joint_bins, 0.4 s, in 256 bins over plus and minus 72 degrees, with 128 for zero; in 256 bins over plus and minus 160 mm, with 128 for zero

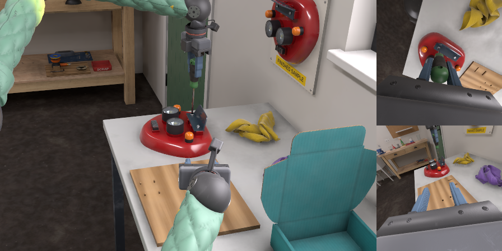R joints 69 25 -64 108 -70 43 -32, 668 210 963, -16 95 -27, 99 16 -1, 50. L joints 5 117 -8 101 -66 83 44, 595 718 994, 1 2 -100, 61 -79 -1, 32. Torso joints 463. Camera 741 -809 1608, -9 88 -47, 99 12 4

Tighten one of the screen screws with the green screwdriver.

128 128 128 128 128 128 128 116 129 118 136 127 121 139 47 0 128
